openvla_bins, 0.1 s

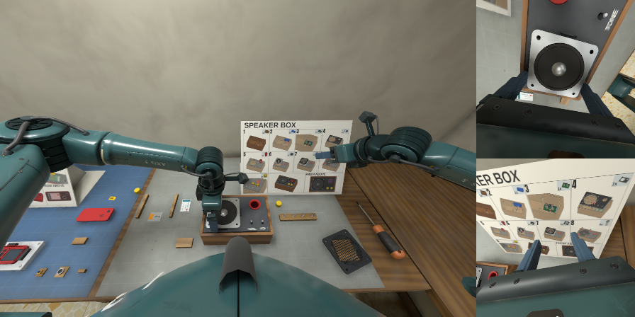R 299 -14 529, -20 6 98, 97 -17 20, 58. L -72 165 506, -3 74 67, 3 67 -74, 104. Base. Head 0 43. Camera 567, 0 -73 -68

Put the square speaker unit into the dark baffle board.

128 128 128 128 128 128 135 128 130 130 128 128 128 217 128 128 128 128 128
